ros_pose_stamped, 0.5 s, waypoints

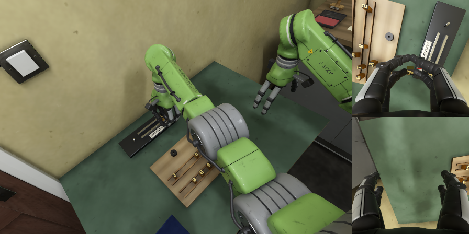R 421 -184 130, 0 0 -100, 0 100 0, 126, tips 18 -74 147, 18 74 147, -18 74 147, -18 -74 147. L 622 155 89, -10 21 -97, 94 35 -2, 0, tips 18 5 145, 18 -6 145, -18 -13 146, -18 14 146. Base. Camera 175 308 703, 56 -25 -79, -57 -81 -16
right_pose: {position: {x: 0.4213, y: -0.1839, z: 0.1297}, orientation: {x: 0.000, y: -1.000, z: 0.000, w: 0.000}}
right_gripper: {position: 0.1261}
right_thumb: {thumb_x: 0.0184, thumb_y: -0.0738, thumb_z: 0.1467}
right_index: {index_x: 0.0184, index_y: 0.0737, index_z: 0.1467}
right_middle: {middle_x: -0.0184, middle_y: 0.0737, middle_z: 0.1467}
right_ring: {ring_x: -0.0184, ring_y: -0.0737, ring_z: 0.1467}
left_pose: {position: {x: 0.6219, y: 0.1553, z: 0.0891}, orientation: {x: -0.567, y: -0.816, z: -0.058, w: 0.099}}
left_gripper: {position: 0.0000}
left_thumb: {thumb_x: 0.0184, thumb_y: 0.0051, thumb_z: 0.1455}
left_index: {index_x: 0.0184, index_y: -0.0056, index_z: 0.1452}
left_middle: {middle_x: -0.0184, middle_y: -0.0134, middle_z: 0.1458}
left_ring: {ring_x: -0.0184, ring_y: 0.0141, ring_z: 0.1460}
base: {forward: 0.0000, left: 0.0000, turn_left: 0.000}

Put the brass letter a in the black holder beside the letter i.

right_pose: {position: {x: 0.4209, y: -0.1840, z: 0.1296}, orientation: {x: 0.000, y: -1.000, z: 0.000, w: 0.000}}
left_pose: {position: {x: 0.6906, y: 0.1854, z: 0.0752}, orientation: {x: -0.664, y: -0.740, z: -0.074, w: 0.081}}
left_thumb: {thumb_x: 0.0184, thumb_y: -0.0059, thumb_z: 0.1401}
left_index: {index_x: 0.0184, index_y: 0.0111, index_z: 0.1366}
left_middle: {middle_x: -0.0184, middle_y: 0.0050, middle_z: 0.1379}
left_ring: {ring_x: -0.0184, ring_y: -0.0050, ring_z: 0.1375}
base: {forward: 0.0000, left: -0.0006, turn_left: 0.000}
